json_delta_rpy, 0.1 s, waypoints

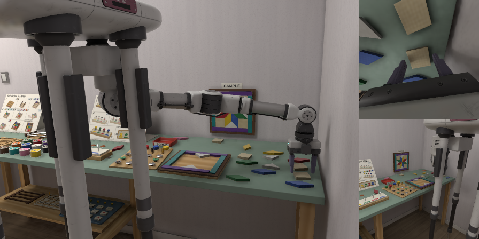R 561 -616 32, -1 1 -100, 23 -97 -1, 66. Base. Camera -584 -583 479, 90 38 -21, 38 -93 -4

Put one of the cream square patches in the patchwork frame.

{"arm": {"position": {"x": -0.3, "y": 0.6, "z": -8.0}}, "base": {"forward": -0.2, "left": -0.3, "turn_left": 0.0}}
